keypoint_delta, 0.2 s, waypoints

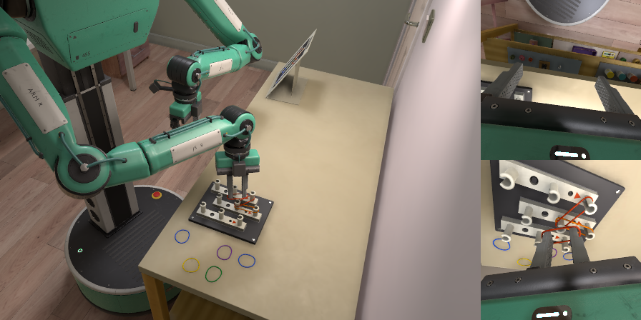R 26 751 676, 4 96 -26, 99 -1 14, 26. L -130 712 885, -1 100 -1, 37 1 93, 110. Base. Camera 1632, 3 68 73, 100 -5 0

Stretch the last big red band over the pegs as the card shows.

R500510500495500499504500500 L500500500500500500500500500 B500500500
